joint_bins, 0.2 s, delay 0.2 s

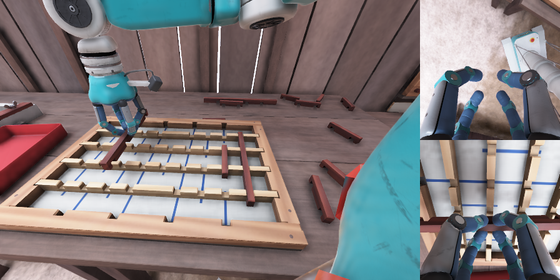R joints 69 33 -69 83 75 -86 -28, 492 -126 77, 0 0 -100, 0 100 0, 13, tips 0 -13 122, 14 0 122, 0 14 122, -14 0 122. L joints 80 79 -73 120 -81 85 -7, 389 303 226, -1 0 -100, 41 -91 0, 31, tips 0 22 123, 22 0 123, 0 -22 123, -22 0 123. Torso joints 492. Base. Head -43 38. Camera 140 -59 279, 58 -54 -61, -68 -73 0

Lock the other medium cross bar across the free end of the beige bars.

135 105 129 91 128 132 117 0 128 128 128 128 128 128 128 128 128 128 128 128 128 128 128 128 128 128 128 63 128 128 128 128 128 128 128 128 128 128 128 128 128 128 128 128 128 128
